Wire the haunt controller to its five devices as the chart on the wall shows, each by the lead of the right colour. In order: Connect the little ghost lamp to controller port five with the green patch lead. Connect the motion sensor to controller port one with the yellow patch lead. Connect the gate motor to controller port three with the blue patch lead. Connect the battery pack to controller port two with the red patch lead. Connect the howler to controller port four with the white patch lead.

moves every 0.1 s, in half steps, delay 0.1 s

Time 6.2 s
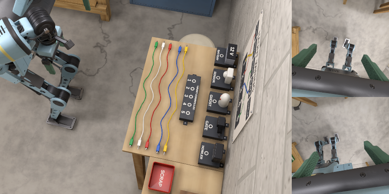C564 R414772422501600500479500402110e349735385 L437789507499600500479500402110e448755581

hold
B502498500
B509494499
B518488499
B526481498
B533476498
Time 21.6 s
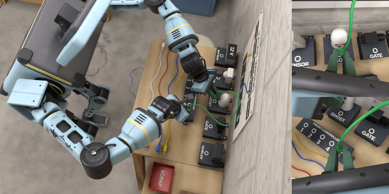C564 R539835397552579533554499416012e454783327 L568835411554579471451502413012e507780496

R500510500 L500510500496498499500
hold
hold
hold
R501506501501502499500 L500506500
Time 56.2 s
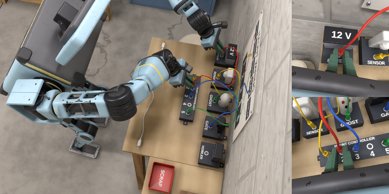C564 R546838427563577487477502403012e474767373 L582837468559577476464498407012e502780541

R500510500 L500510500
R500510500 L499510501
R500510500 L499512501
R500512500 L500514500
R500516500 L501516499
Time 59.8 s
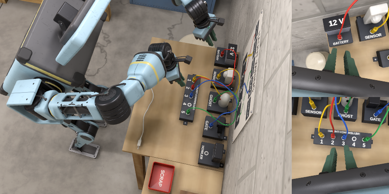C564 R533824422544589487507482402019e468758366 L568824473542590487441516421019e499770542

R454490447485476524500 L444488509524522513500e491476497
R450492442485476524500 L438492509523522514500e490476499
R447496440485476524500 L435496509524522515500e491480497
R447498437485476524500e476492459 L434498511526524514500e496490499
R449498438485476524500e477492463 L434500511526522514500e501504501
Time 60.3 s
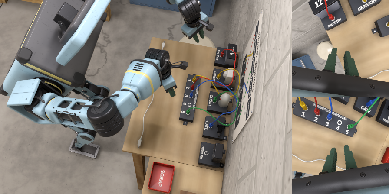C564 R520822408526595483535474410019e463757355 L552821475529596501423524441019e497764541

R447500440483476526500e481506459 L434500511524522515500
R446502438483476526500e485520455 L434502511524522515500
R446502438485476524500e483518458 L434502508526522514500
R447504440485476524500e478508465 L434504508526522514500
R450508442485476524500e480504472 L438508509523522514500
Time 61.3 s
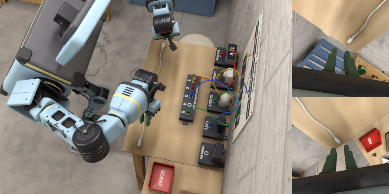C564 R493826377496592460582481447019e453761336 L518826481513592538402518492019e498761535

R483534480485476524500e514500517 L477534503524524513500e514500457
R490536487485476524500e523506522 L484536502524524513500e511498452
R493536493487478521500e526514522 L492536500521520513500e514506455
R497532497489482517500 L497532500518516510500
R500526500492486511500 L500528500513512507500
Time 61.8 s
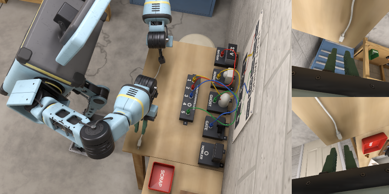C564 R488835372487583446595494469019e458763340 L513835482512582555401504516019e502762523

R500524500496492507500 L500526500507508504500
R500518500499496504500 L500518500503504503500
hold
hold
hold
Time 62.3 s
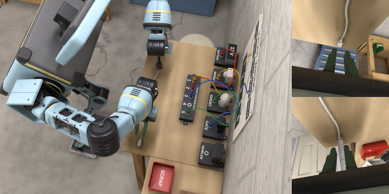C564 R488841372486580441597500477019e461766343 L513841482513579560403499523019e504766519

hold
R498512487490500502500 L504512513511500497500
R497524475479502504500 L509524525523500494500
R497530472472502506500 L507530527525500494500
R497530477473500504500 L506530523525500494500
R498528487483500503500 L503526514517500497500
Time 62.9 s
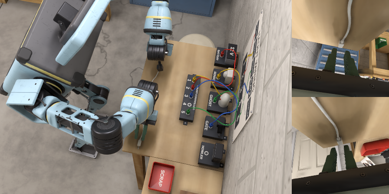C564 R487846367483569429597499476019e466771348 L514846487516568572403499522019e506770513

R499524493 L500524506
R500518497 L500518503
R500512500 L500514500
R499508501
hold
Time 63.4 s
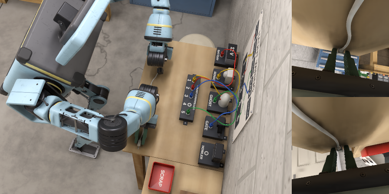C564 R487851366482565426597499476019e468774349 L515851488516564575402499522019e507773511

L500502500500500500500
R500504500501500501481 L500502500500500500481
hold
hold
hold
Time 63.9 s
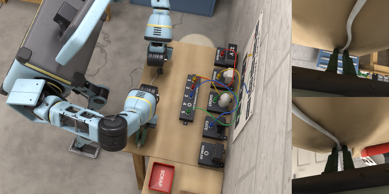C564 R487851366482565426597499476012e468774349 L515851488517564575402499522012e507773511

hold
hold
R499480501506502497500e489480492 L500480500496496499500e493480510
R499456501510504493500e474462480 L500456500489492494500e487462524
R499438499517508489500e461456465 L499438501483484489500e481454543
R499436499522510486500e453458457 L499434501477480486500e478456551
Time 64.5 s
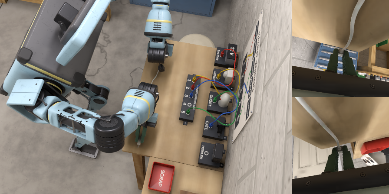C564 R487843366483571432596496472012e463767345 L515843488515569571401505516012e504766516

R500436500522510483500 L500436500474478483500e475460557
R501438501522512483500 L501438499473476482500e474464553
R507444499524512484500 L501444493474478483500e475470543
R514448497524512484500 L504448484474478483500e476472533
R523456494524512484500 L511454472474478483500
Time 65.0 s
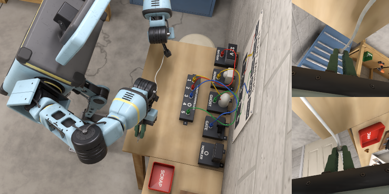C564 R488828366489585449592489462012e452760335 L515828487514581556402521494012e499758527

R534460491522510483500 L515460459474478483500
R545468491522510483500 L518470448474478483500
R555476490525512483500 L521476436474478483500
R566486487525512483500 L528484423473478485500
R576492485522510483500e501514493 L530492412472478483500e507494456
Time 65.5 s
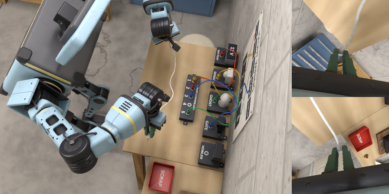C564 R502818363501596473584485448012e444761327 L520818471517592536412531464012e497754525

R580498484522510483500e507514499 L532498405473478482500e508494446
R582500485524510481500e510520498 L533498404473480482500e509500442
R583502484524512481500e514524500 L533500401473480482500e515518445
R585502485524512481500e517524503 L533502401473478482500e519530446
R585504485524510481500e521526504 L533506401473478482500e514524443
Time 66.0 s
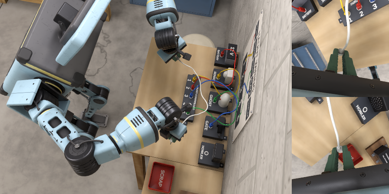C564 R525818358515599495575485435012e447767327 L529818444527595517428532438012e500757510

R585508485524510481500e524528507 L533508404473478482500e507516439
R582512485524512481500e526530508 L533512404473480482500e504516439
R576516488522512483500e523532508 L530516409473480482500e501518442
R569520489524510481500e518534504 L526522419473478482500e500518449
R561526492524510481500 L523526430473478482500e501520459
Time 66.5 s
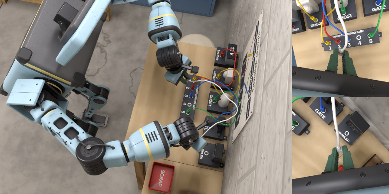C564 R546821354532594514565490425012e454775330 L537821418540592501448523418012e501762493

R548528494524512481500 L519528443473480482500e501516470
R537532497524512481500 L514534455473480482500
R525536497524510481500 L510538467473478482500
R517536500522510483500 L507538479473480482500
R508532500521510484500 L503534489479484485500
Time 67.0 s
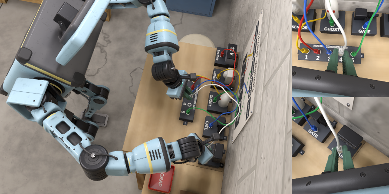C564 R555829352547583528556496417012e454784327 L541829407554583489468509406012e501766488

R501526501517506489500 L499530499483486489500
R499524501510504493500 L499526501487490493500
R499522501507502496500 L501522501493494496500e501506499
R500514500 L500514500
R500504500 L499504499
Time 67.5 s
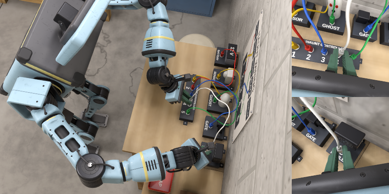C564 R556836352556575535552501415012e449792322 L541837407562577485477499403012e502769487

hold
hold
hold
hold
hold
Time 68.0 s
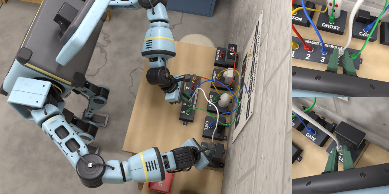C564 R556836352556575535552501415012e449792322 L541837407562577485477500403012e502769487

R500506500 L501506501
R500510500 L500510503
R500512500 L500512503
R500510500 L501510501
R500510500 L500510500
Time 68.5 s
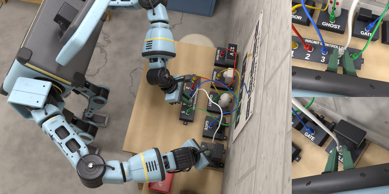C564 R556838352555575535552501415012e449793322 L541839407562577485477500403012e503770487

R500510500 L500510500
R499512501 L500512500
R499514501 L500516500
hold
hold
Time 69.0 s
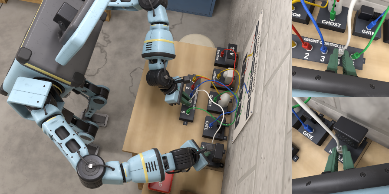C564 R556840352556575535552501415012e449794322 L541841407562577485478500403012e503771487

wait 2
R500520500 L500516500
R500530500 L500526500
R500532500 L499532499
R499536499e503504503 L499536499e501514493
R499536499 L499530499e500506494
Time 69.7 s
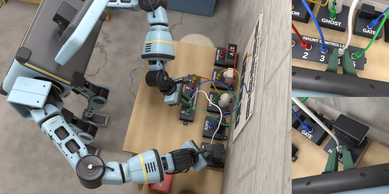C564 R556841352557574535552500414012e449795321 L541843407564576485478499403012e504773486

R500526500 L499528499
R500514500 L500516500
R501502499 L501504499
R501498499499500504500 L501502499
hold
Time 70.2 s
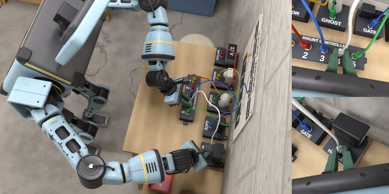C564 R556842352556575535552501415012e449794322 L541843407563577485478500403012e503772486

hold
R500498500500500500510 L500500500500500500510
R500498500500500500507 L500500500500500500507
hold
hold
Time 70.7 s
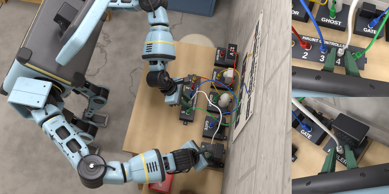C564 R556842352556575535552501415019e450794322 L541843407562577486478500403022e503772486

R493492496 L493492501
R481476487 L480476503
R472454480 L468452507
R466434478 L460430509e486452517
R464424482500500500500 L463420512e482444521
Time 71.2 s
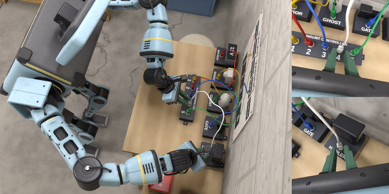C564 R552836349556575535552501414019e446792319 L537838408562577485477500403019e503768488

R466420489 L470414516e482448527
R462428505500500500540 L478424531499500501540e485454541
R448444525500500500540 L484440557499500501540e491464564
R435462540500500500540 L485460578500500500540e506494582
R430484546500500500530 L485482586500500500536
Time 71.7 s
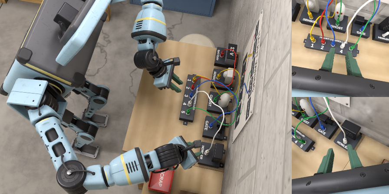C564 R539816351556575534552501414047e432783312 L528816418562577485477499403042e499756504

R427496549e452490481 L487496591e506516590
R426500550 L485500592e504524590
R431500547 L487502585e498520585
R442502539 L488502569
R456502527 L492502551
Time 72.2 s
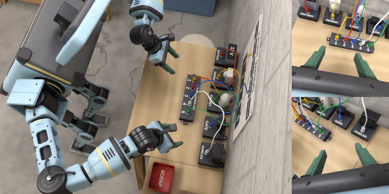C564 R521815363557575534551500414070e422781309 L525814440562577484477499403071e500759524

R472500517 L495502534
R485500510 L497502520
L499500507
hold
L500500500
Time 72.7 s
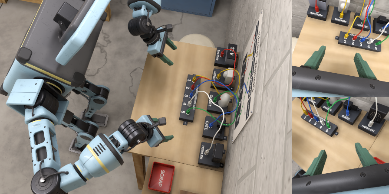C564 R514815367556575534552500414070e418781308 L523815449562577485477499403071e498760533

hold
hold
hold
hold
hold
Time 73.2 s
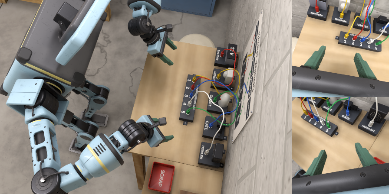C564 R514815367556575534552501414070e419781308 L523815449562577485477499403071e498760533

hold
hold
hold
hold
hold
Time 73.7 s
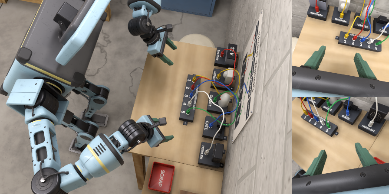C564 R514815367556575534552501414070e419781308 L523815449562577485477499403071e498760533

done
